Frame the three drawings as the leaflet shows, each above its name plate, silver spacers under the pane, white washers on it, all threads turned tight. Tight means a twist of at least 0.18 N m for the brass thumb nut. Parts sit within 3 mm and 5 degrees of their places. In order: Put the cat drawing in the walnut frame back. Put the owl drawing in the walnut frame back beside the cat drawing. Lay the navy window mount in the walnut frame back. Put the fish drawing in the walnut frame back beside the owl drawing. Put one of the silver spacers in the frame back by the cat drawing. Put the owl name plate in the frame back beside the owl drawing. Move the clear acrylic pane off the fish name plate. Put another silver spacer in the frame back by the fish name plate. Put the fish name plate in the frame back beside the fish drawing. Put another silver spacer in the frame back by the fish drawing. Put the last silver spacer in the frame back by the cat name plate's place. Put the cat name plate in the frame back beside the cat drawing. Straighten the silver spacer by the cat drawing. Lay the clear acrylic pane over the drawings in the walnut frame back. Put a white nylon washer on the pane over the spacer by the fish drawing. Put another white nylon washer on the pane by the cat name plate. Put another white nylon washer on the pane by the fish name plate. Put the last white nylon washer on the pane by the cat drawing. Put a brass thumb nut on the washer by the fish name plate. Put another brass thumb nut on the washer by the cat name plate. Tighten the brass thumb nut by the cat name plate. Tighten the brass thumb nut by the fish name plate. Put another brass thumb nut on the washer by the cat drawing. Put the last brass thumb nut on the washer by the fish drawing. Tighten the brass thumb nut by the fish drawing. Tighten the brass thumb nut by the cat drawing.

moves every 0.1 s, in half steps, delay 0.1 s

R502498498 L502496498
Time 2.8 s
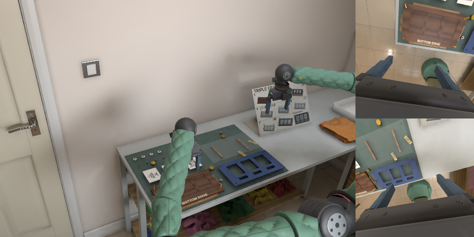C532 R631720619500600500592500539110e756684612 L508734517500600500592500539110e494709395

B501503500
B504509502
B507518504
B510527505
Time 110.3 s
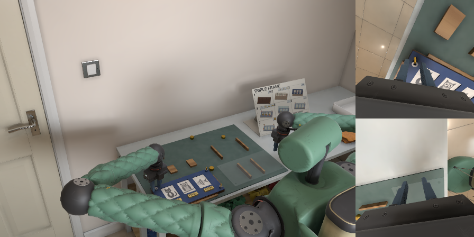C532 R642782611499600500545500411036e762717573 L475789546500600500575500567029e422694438

hold
hold
hold
L500498498500500500482
hold
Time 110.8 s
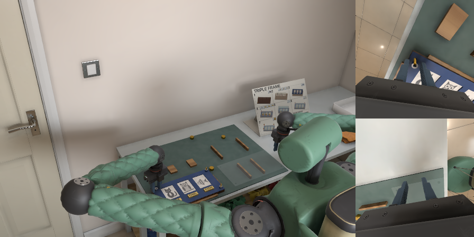C532 R642782611499600500545500411036e762717573 L475790546500600500574500567029e422694439

hold
L500496498500500500495
hold
hold
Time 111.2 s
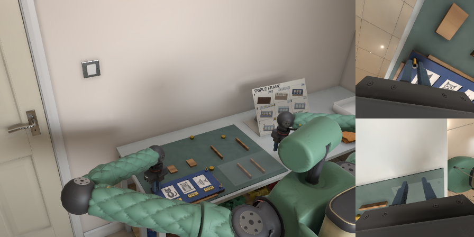C532 R642782611499600500545500411036e762717573 L476790546500600500574500567014e422694439

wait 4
L498478498
L498456498
L494442503
L487446510
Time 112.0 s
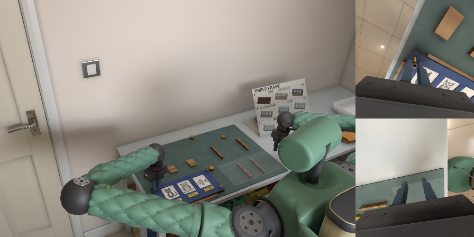C532 R642782612499600500545500411036e762717573 L475786546500600500574500567014e422693438

L479462517e506484517
L479482519
L484492514
hold
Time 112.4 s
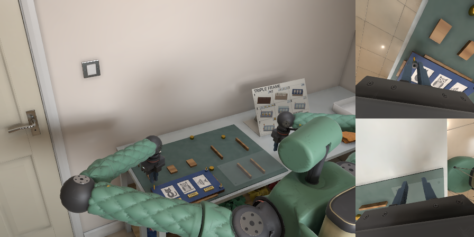C532 R642782611499600500545500411036e762717573 L472778550500600500574500567014e423690438

hold
hold
hold
hold
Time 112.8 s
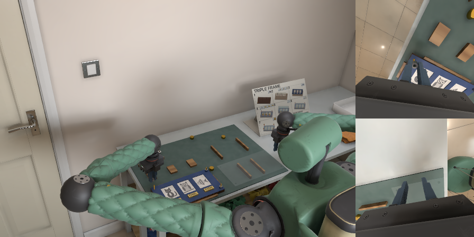C532 R642782611499600500545501411036e762717573 L471778550500600500574500567014e423690438

hold
L505506493
L508512487
L510514485
L508514487
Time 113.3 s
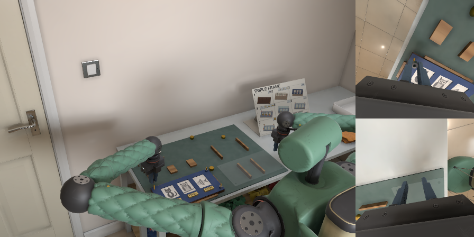C532 R642782611499600500545500411036e762717573 L472780549500600500574500567014e423690438

L505512493
L501512496
L500510498
L500510498
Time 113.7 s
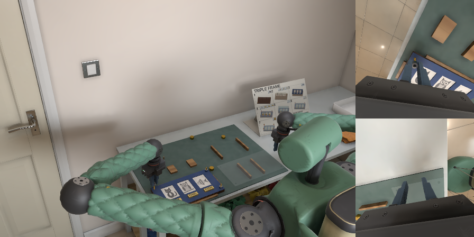C532 R642782611499600500545500411036e762717573 L473783548500600500574500567014e422692437

hold
hold
hold
L500510498
L500522498
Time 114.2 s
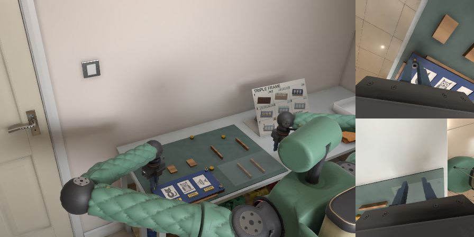C532 R642782611499600500545500411036e762717573 L473784548500600500574500567014e422692438

L498526498e502504518
L498522498
L500512498
L501504496500502500511
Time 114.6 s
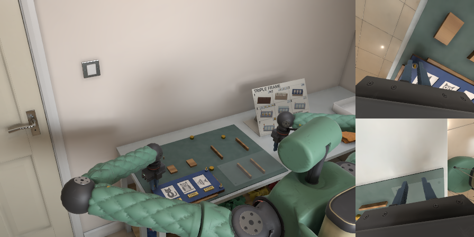C532 R642783612499600500545500411036e762717573 L473789548500600500574500567014e422693439

L500498498
L500498498500500500500
hold
hold
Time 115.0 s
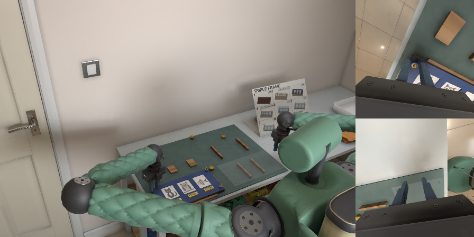C532 R642782611499600500545500411036e762717573 L473790548500600500574500567025e422693439

hold
L500492498
L500472498
L502448498500502500511
L520436503500512500500
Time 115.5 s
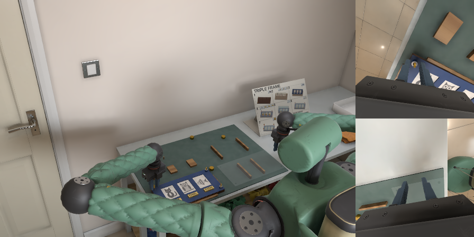C532 R642782612499600500545500411036e762717573 L473787548500600500574500567025e422693439

L545440510500526500500e510472534
L576466518500546500500e514472562
L600490524500560500500e517480585
L612502525500566500500e521490600
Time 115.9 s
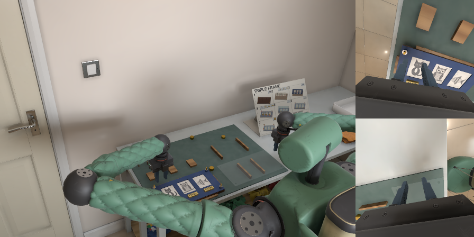C532 R642782611499600500545501411036e762717573 L485778551500600500588500547036e424688443

L610504525500566500500e525492602
L610506525500566500500e530492605
L610504525500568500500e536492608
L612506525500568498500e538496606
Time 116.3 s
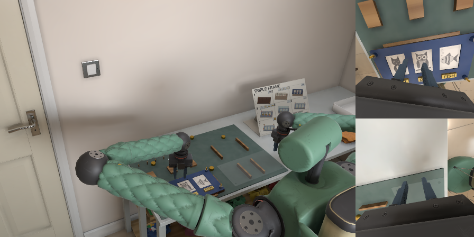C532 R642783612499600500545500411036e762717574 L508779557499600500600501501036e429685463

L610504525500566498500e542500605
L610504525500566498500e550502608
L608504525500564500500e551506604
L610506525500566500500e555510604
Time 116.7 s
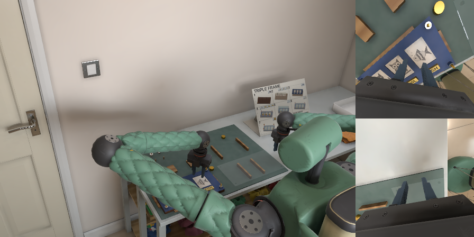C532 R642783612499600500545500411036e762717574 L531780562499600500589500454036e438683484

L608506525500566500500e559510601
L600504524500560498500e558512591
L588504520500552498500e556510578
L567500515502540498500
